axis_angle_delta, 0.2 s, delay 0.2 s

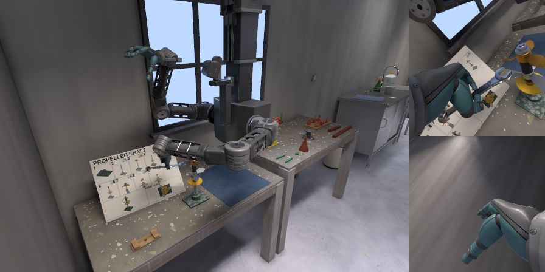R 566 4 785, 70 42 -58, 56 18 81, 96, tips 15 -12 123, 21 106 124, 4 106 125, -13 107 122. L 459 -67 253, -3 -8 -100, 45 89 -9, 4, tips 18 -33 107, 18 -59 109, 6 -44 68, -10 -41 60. Base. Camera 920 897 851, -55 -75 -37, -80 60 -3

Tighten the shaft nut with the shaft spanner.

right position: 0.0 0.0 0.0
left position: -3.3 -1.1 3.8; rotation: -0.02 0.07 -1.00 5.6; gripper: 0.0; thumb: 0.0 -0.3 -0.2; index: 0.1 0.6 -0.3; middle: 0.0 0.0 0.0; ring: 0.0 0.0 0.0
base: 0.0 0.0 0.0
